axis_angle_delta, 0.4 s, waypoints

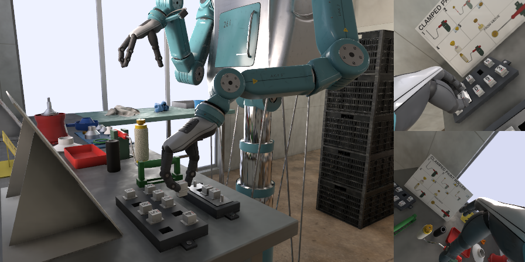R 397 -101 342, 0 0 -100, 100 0 0, 96, tips 15 -12 123, 21 106 124, 4 106 125. L 473 258 84, 0 -1 -100, -100 -2 0, 15, tips 15 -32 124, 21 -62 125, 4 -63 125. Base. Camera 756 755 303, -53 -82 -19, -84 55 0

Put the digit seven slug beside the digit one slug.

right position: 0.0 0.0 0.0
left position: -7.3 -5.0 0.2; rotation: 0.16 0.99 0.04 0.1; gripper: 0.1; thumb: 0.1 -1.1 -0.3; index: -0.1 0.9 -0.3; middle: 0.0 0.4 -0.2
base: 0.0 0.0 0.0
